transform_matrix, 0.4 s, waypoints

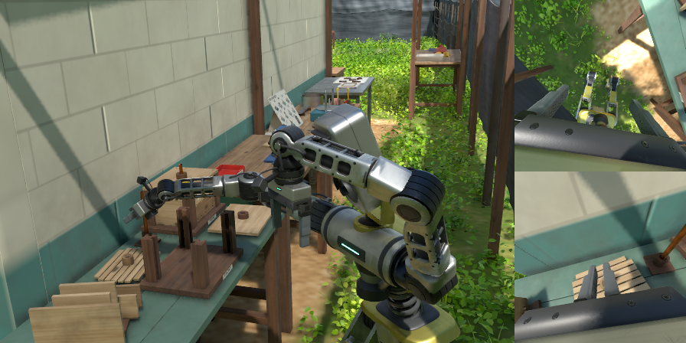R 521 -760 199, 54 -60 -59, -75 -66 0, 12. L 334 72 419, 0 0 -100, 0 -100 0, 110. Base. Camera 870 1011 906, -42 -86 -30, -89 45 -5
right matrix: 0.388 -0.748 0.539 0.521 -0.441 -0.664 -0.604 -0.760 0.809 -0.003 -0.587 0.199; gripper: 0.012
left matrix: 1.000 0.001 0.001 0.334 0.001 -1.000 -0.001 0.072 0.001 0.001 -1.000 0.419; gripper: 0.110
base: 0.000 0.000 0.000

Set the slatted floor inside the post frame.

right matrix: 0.406 -0.609 0.682 0.541 -0.309 -0.793 -0.525 -0.771 0.860 0.003 -0.510 0.087; gripper: 0.071
left matrix: 1.000 0.001 0.000 0.334 0.001 -1.000 -0.001 0.072 0.000 0.001 -1.000 0.419
